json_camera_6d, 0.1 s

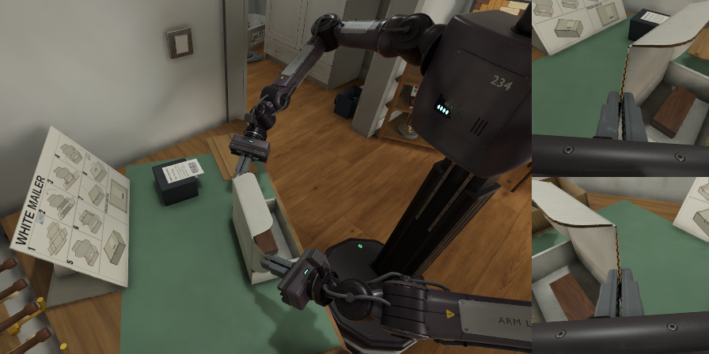R -76 1 835, -31 88 -35, -95 -27 18, 3. L 5 187 655, -75 -14 64, 61 -53 60, 4. Base. Camera 1529, 6 -71 -70
{"right": {"position": [-0.076, 0.001, 0.835], "rotation": [-0.062, -0.390, -0.919, -0.947, -0.267, 0.177], "gripper": 0.003}, "left": {"position": [0.005, 0.187, 0.655], "rotation": [-0.256, -0.838, -0.481, 0.606, -0.527, 0.595], "gripper": 0.004}, "base": [0.000, 0.000, 0.000]}

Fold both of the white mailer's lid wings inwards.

{"right": {"position": [-0.075, 0.000, 0.836], "rotation": [-0.062, -0.383, -0.922, -0.943, -0.281, 0.180], "gripper": 0.002}, "left": {"position": [0.007, 0.188, 0.653], "rotation": [-0.261, -0.837, -0.481, 0.596, -0.532, 0.602], "gripper": 0.005}, "base": [0.000, 0.000, 0.000]}
